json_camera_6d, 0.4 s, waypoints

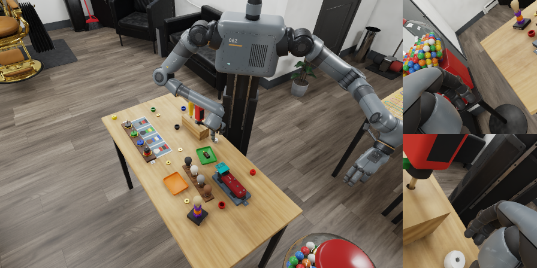R 85 9 1453, -1 72 70, 45 -62 64, 52, tips 17 13 123, 27 81 124, 6 81 124, -13 41 67. L 588 164 968, -2 72 69, 77 -43 47, 58, tips 17 -10 124, 27 -84 125, 6 -85 125, -13 -40 66. Base. Camera 1064, 1 -72 -69
{"right": {"position": [0.085, 0.009, 1.453], "rotation": [-0.893, -0.318, 0.318, 0.449, -0.620, 0.643], "gripper": 0.052, "thumb": [0.017, 0.013, 0.123], "index": [0.027, 0.081, 0.124], "middle": [0.006, 0.081, 0.124], "ring": [-0.013, 0.041, 0.067]}, "left": {"position": [0.588, 0.164, 0.968], "rotation": [-0.633, -0.544, 0.551, 0.774, -0.430, 0.465], "gripper": 0.058, "thumb": [0.017, -0.010, 0.124], "index": [0.027, -0.084, 0.125], "middle": [0.006, -0.085, 0.125], "ring": [-0.013, -0.040, 0.066]}, "base": [0.000, 0.000, 0.000]}

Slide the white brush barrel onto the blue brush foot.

{"right": {"position": [0.085, 0.015, 1.459], "rotation": [-0.892, -0.320, 0.319, 0.452, -0.619, 0.643], "gripper": 0.044, "thumb": [0.018, 0.020, 0.123], "index": [0.027, 0.077, 0.124], "middle": [0.006, 0.077, 0.124], "ring": [-0.013, 0.041, 0.066]}, "left": {"position": [0.588, 0.164, 0.968], "rotation": [-0.633, -0.544, 0.551, 0.774, -0.430, 0.466], "gripper": 0.058, "thumb": [0.017, -0.010, 0.124], "index": [0.027, -0.084, 0.125], "middle": [0.006, -0.085, 0.125], "ring": [-0.013, -0.040, 0.066]}, "base": [0.000, 0.000, 0.000]}
